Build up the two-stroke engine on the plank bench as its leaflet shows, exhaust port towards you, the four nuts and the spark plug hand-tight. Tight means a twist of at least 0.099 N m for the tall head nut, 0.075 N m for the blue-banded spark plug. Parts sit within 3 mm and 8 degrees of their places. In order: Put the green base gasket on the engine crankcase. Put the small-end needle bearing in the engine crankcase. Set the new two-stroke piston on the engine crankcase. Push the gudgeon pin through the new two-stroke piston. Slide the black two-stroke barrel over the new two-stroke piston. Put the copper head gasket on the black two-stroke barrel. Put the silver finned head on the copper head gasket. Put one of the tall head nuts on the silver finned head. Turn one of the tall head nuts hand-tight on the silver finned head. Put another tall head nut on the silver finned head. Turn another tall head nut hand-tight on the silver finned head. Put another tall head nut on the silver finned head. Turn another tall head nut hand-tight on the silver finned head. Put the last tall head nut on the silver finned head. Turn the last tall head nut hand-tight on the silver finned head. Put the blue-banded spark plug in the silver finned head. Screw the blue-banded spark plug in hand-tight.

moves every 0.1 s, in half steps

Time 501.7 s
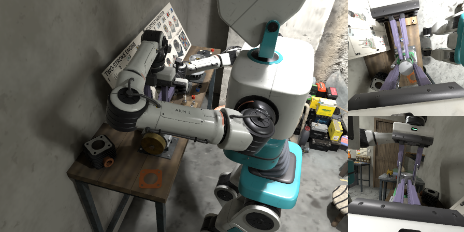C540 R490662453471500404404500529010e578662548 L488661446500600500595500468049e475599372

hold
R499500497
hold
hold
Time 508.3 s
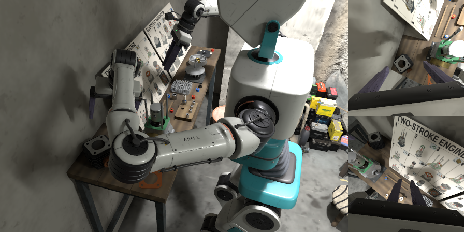C540 R494653511457590490484504599030e583609561 L447658430469592524593525525122e482605342

R501492532513524494500 L421580498536444492500
R500498514507512497500 L433580501529450483500
L448576500521458478500
L466562502514472481500
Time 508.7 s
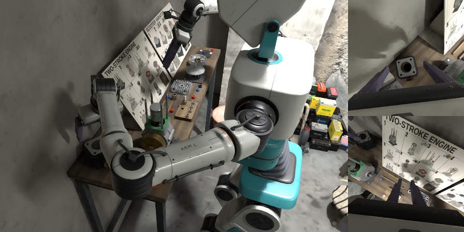C540 R494653513458591497492500600030e581606560 L433675430471591530580505560122e481615339

L482548503508484486500
L492530502504492493500
L497516501
L500506500500500500500
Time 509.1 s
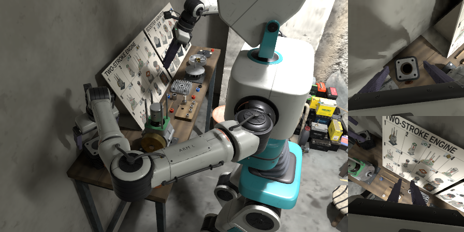C540 R494653513458591497492500600030e581606560 L432681430474591531577500564122e481619340

hold
hold
L500510500
L500522500
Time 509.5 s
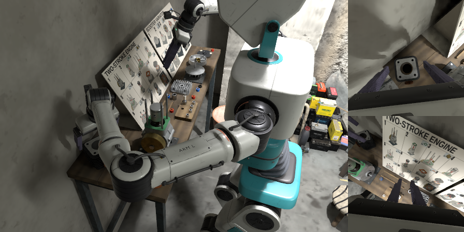C540 R494653513458591497492500600030e581607560 L432682430474591531577500564122e481619340

L500536500500498500500
L500548500e498510503
L500552500
L500544500
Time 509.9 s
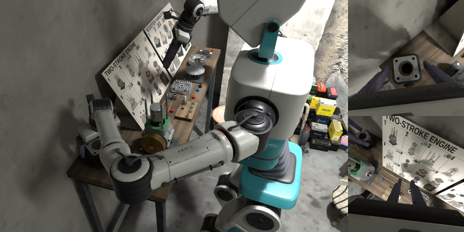C540 R494653513458591497492500600030e581607560 L432692430474591531577500564122e481622341

L500532500
L500520500
L500510500
hold
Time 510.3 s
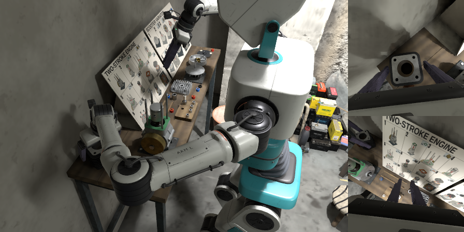C540 R494653513458591497492500600030e581607560 L432696430474591531577500564122e480624341

hold
L500500500500500500460
L500500500500500500460
L500500500500500500460
L500500500500500500460
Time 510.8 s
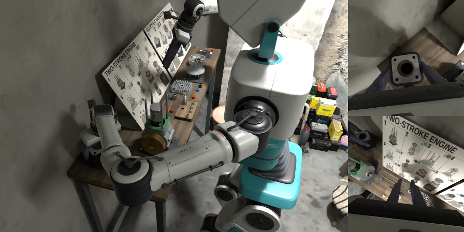C540 R494653513458591497492500600030e581607560 L432696430474591531577500564098e481624341

L500500500500500500490
L500500500500500500490
L500500500500500500490
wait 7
L500490500
L502476501
L506448501500496500500
L509412508502492501500
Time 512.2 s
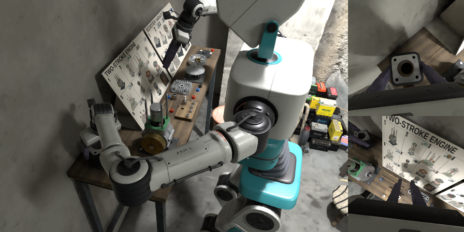C540 R493653513458591497492500600030e581607560 L433694429475592530576500565098e481623341

R504498500 L517378511503488502500
L526368511503486502500
L530368512503482502500e500446507
L535372515502480501500e499444513
